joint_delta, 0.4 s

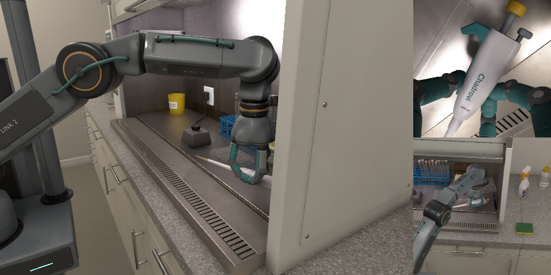R joints -61 50 45 -29 100 103, 368 570 45, -1 4 -100, 30 -95 -4, 20, tips 0 -27 146, 6 12 141, -5 12 141. Torso joints 419. Camera 777 222 323, -82 47 -32, 50 87 -1

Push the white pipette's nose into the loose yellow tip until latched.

R511506532520440732485t500531484i484481484m517482484
